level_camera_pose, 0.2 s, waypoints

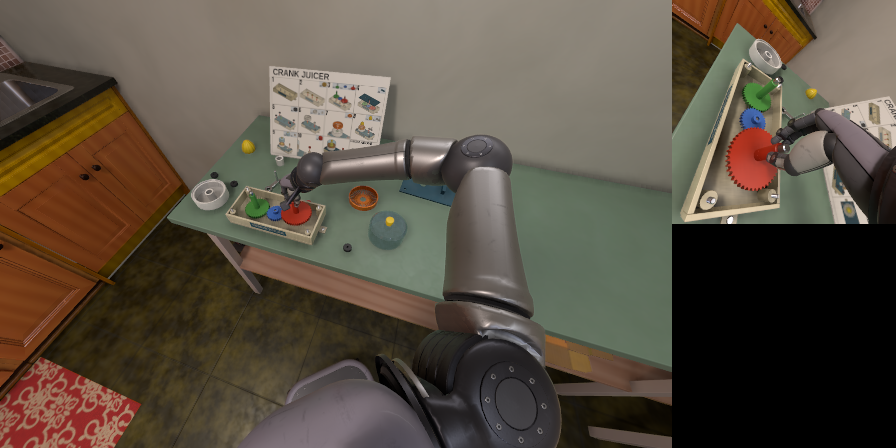R -122 523 445, 0 100 0, -67 0 74, 9, tips 12 27 104, 20 47 105, 5 50 105, -9 36 46. Base. Head -22 55. Camera 634, 0 82 57, 100 0 0
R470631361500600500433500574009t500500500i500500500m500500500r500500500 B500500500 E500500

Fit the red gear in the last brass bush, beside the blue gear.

R469632361501600501433500574000t501514496i499495498m500491496
